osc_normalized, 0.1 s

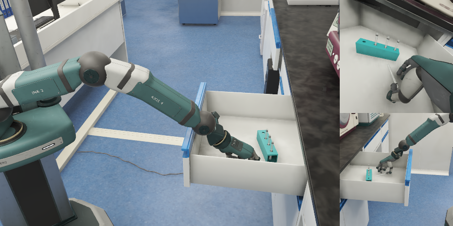R 451 653 3, -18 27 -95, 83 55 0, 17, tips 17 24 106, 17 70 108, 6 44 74. Camera 1037 30 749, -72 43 -54, 54 84 -5

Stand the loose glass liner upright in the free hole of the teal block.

[0.000, 0.001, -0.009, 0.000, 0.000, 0.000, 0.63, 0.000, 0.000, 0.000, 0.000, 0.000, 0.000, 0.000, 0.000, 0.000]
